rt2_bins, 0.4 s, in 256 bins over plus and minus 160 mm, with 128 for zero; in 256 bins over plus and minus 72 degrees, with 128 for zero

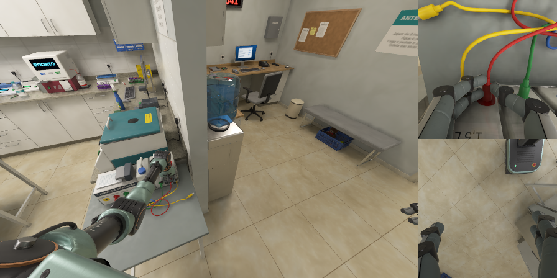R 396 -488 1302, 0 0 -100, 0 100 0, 126, tips 0 -75 146, 12 74 147, -12 74 147. L 554 387 879, 1 1 -100, -58 82 0, 5, tips 0 12 143, 12 -9 146, -12 -12 146. Base. Head 15 40. Camera 137 22 1655, 74 20 -64, 26 -97 0

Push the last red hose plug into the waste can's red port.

0 128 128 128 128 128 128 0 128 128 128 128 128 128 128 128 128 128 128 128 128 128 128 220 128 160 147 128 97 141 128 99 141 128 128 128 128 128
